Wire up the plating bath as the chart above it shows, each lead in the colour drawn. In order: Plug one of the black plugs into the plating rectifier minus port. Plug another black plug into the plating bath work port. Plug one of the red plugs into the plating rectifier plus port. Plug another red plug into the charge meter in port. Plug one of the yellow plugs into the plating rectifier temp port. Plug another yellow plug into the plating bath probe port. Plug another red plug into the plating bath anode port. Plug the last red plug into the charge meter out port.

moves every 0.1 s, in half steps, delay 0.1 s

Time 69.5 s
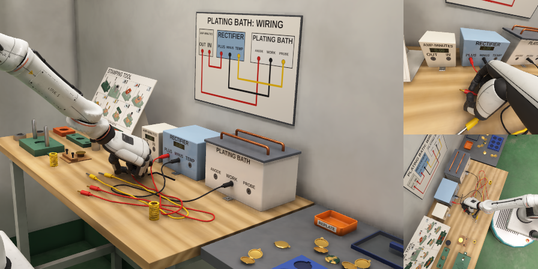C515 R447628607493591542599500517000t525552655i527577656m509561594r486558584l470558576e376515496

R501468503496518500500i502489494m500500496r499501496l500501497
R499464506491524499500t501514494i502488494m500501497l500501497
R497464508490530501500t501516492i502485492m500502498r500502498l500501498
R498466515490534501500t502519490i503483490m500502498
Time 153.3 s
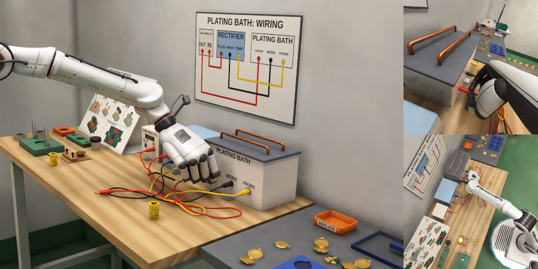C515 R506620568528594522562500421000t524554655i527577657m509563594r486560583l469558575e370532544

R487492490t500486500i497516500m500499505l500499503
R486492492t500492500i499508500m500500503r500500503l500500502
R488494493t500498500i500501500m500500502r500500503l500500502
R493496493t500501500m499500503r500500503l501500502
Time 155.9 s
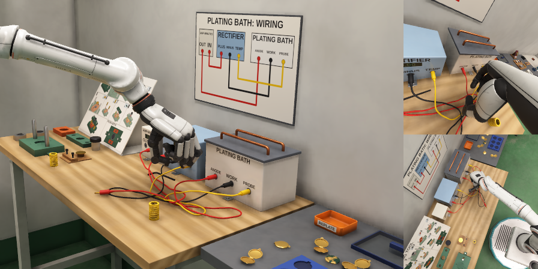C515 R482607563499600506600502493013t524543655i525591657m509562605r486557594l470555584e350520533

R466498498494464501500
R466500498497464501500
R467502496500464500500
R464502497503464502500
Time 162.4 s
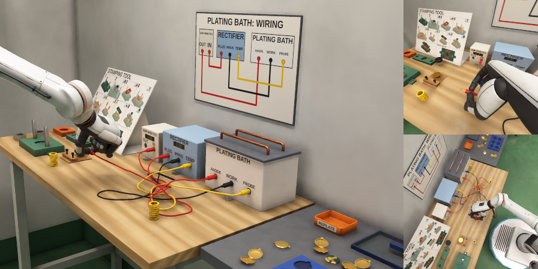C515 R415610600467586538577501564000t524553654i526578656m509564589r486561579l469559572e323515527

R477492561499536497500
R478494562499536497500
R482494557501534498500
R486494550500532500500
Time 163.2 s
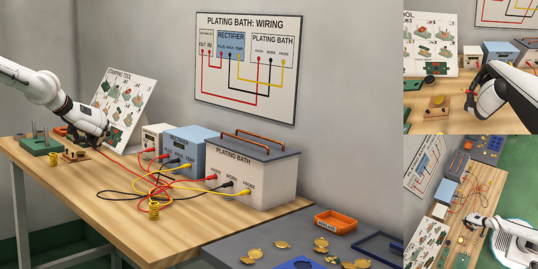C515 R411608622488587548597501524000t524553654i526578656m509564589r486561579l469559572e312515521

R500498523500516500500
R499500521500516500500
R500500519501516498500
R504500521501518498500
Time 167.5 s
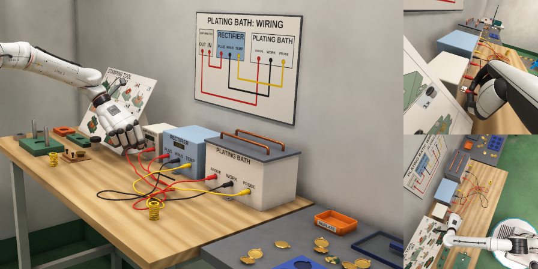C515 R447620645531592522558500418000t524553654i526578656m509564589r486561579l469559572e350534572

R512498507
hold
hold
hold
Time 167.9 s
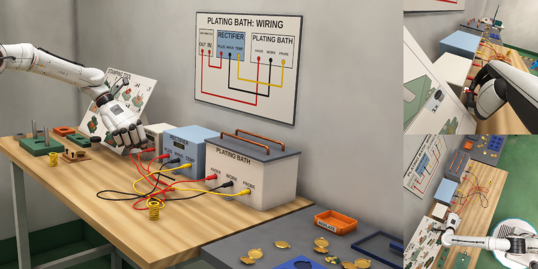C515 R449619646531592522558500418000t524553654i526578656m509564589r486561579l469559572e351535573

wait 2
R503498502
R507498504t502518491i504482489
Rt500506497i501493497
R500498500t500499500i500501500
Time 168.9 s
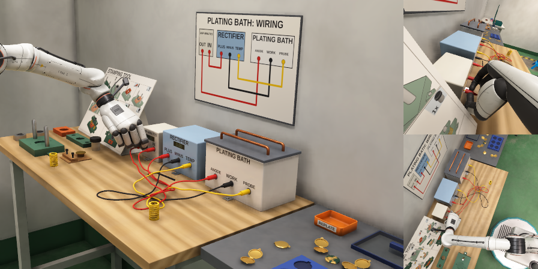C515 R448620646531592522558500418000t525551654i526581657m509564589r486561579l469559572e350534573

R480500483t501515494i502486493m499498513r500497511l501497510
R487498487t503523489i504479488m500500505r500499504l501499504
Rt503521489i504480488m500500495r500500496l501501496
Rt503521489i504480488r500500496
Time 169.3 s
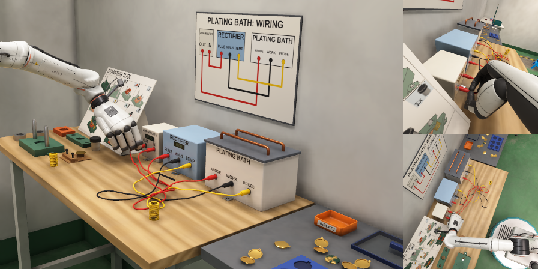C515 R445620643531592522558500419000t525556653i527577655m509562599r486558588l470556580e348532570

R501498498t503521488m500500496r500501496l501501497
Rt503522487i504478486m500500496r500501496l500501497
R501496498t503521488i504479487m500500496r500501496l500501497
R503494499m500501496r499501496l500501497
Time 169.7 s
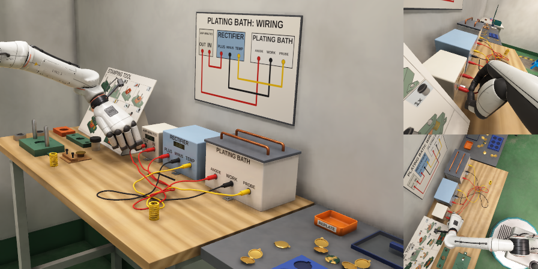C515 R445620643531592522558500419000t524557654i527576656m509561593r486558583l470558575e348532571

R506494501t504523487i505478486
R510496504m500502498r499502498l500501498
R512496507i505477485
R517496510
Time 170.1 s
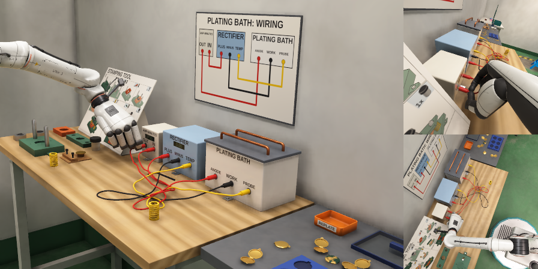C515 R445620644531593522558500418000t523557654i526576656m509563590r486560580l469559572e349533571

R519498512
R519498514
R521498515
R523498516
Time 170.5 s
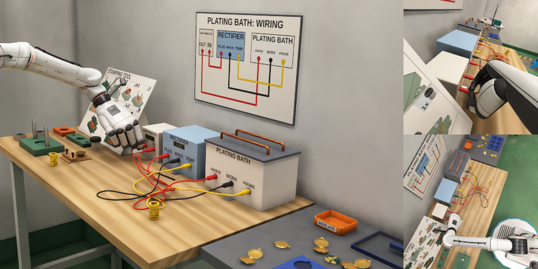C515 R446620645531593522557500418000t521557654i526577657m509564589r486560580l469559572e350534573

hold
hold
R515498509t507522488i505478486m500501499r500501499
R505498503t506518491i504481489r500502499l500501499
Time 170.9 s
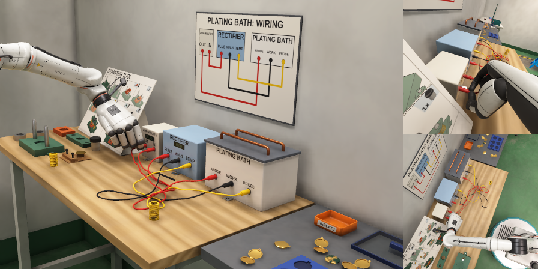C515 R446620645531592522557500418000t521557654i526577657m509564589r486560580l469559572e349534572

R498500496t505514493i503485492m500501498r500502498
R492500490t505511494i503488493m500500499
R492500490t504506496i502494495m500500503r500499502l501499502
R491498492t502502498i500498498m500499508r500498505l502497507
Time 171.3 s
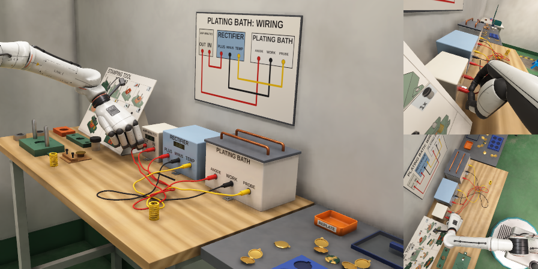C515 R446620644531592522558500418000t523557655i528576657m509565588r486562578l468560571e349532571

R489494491t500493500i498507500m500498511r500496510l502496508
R488492488t500486501i498515500m500499509l501497510
R488492488t500486501i497516500m500500504r500499504
R490494489t500492500i498508500m500500503r500500503l500500505
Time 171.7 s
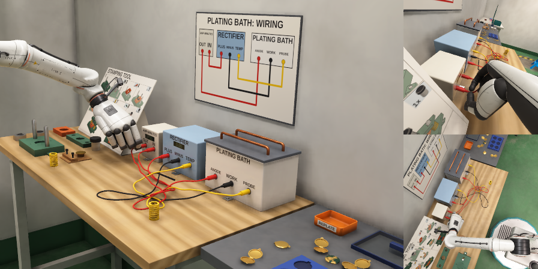C515 R444619642531592522558500418006t524547655i526587656m509563599r486558588l470555582e347531569

R493494493m500500503r500500503
Ri500499500r500500503
Rm500500503r500500503
Ri500499500
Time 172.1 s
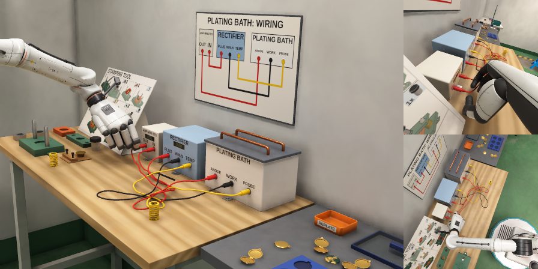C515 R442618641531592522558500418014t524542654i524591656m509562603r486558593l469556585e346530568

Rm500500502r500499502
Rm500499502
hold
R502496497
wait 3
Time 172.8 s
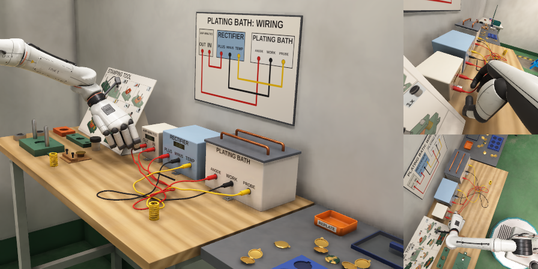C515 R443618641531592522558500418013t524542654i524591657m509561606r486557594l469556585e346530568

R498492496t499494500i499506500
R493480493501502498500t499489502i499511502
R485464486504504493500t496485511i497515511
R477450476506506490500t497486518i497516521
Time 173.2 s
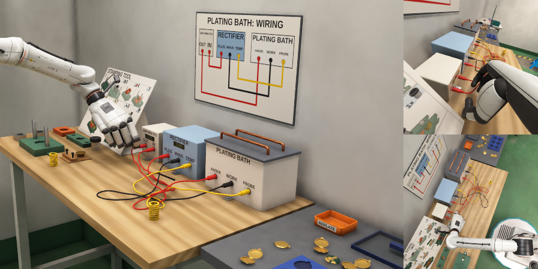C515 R441614640534591523557500418029t523532658i523602661m509561606r486557594l469556585e344528566

R463440465508506486500t501488518
R453434457512508481500t502494511i500504508
R447438449511510478500t501498504
R441442443511512478500t501500501
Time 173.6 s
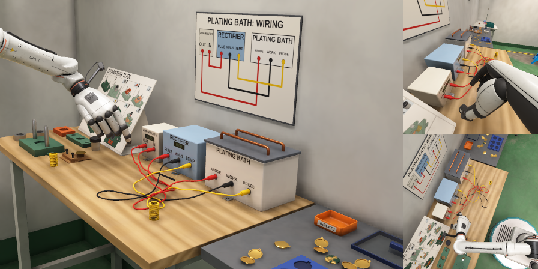C515 R433601632547584528552499415045t523520677i521613678m509561606r486557594l469556585e334520553

R438446441511512478500t499499500
R438448441511512478500t499499500
R438452441512512481500
R443456444510510483500
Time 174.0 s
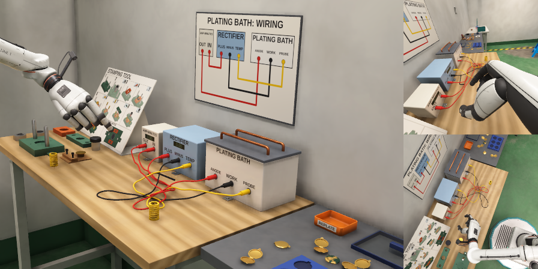C515 R420589619562572531545500411046t522520677i521613678m509561606r486557594l469556585e324515537

R450464451508510484500
R461472460505508489500
R475480473503506495500
R486488484502504497500
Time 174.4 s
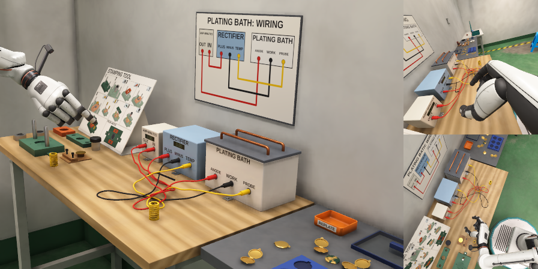C515 R411582611570565531541501409046t521520677i521613678m509561606r486557594l469556585e319515526

hold
R499500497
hold
hold
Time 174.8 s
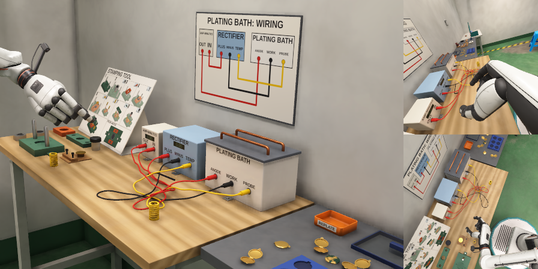C515 R411581610570564531540500408046t521520677i521613678m509561606r486557594l469556585e319515525

hold
hold
hold
hold
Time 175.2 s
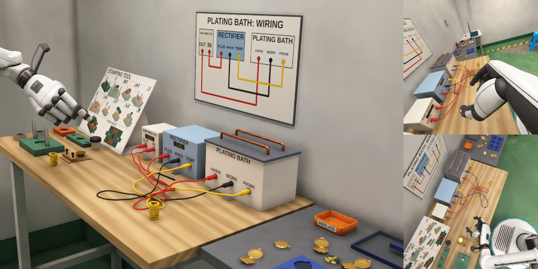C515 R411581610570564531540500408046t521520677i521613678m509561606r486557594l469556585e319515526

hold
hold
hold
hold
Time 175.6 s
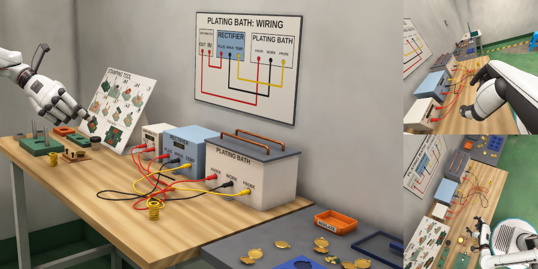C515 R411581610570564531540500408046t521520677i521613678m509561606r486557594l469556585e319515526

done
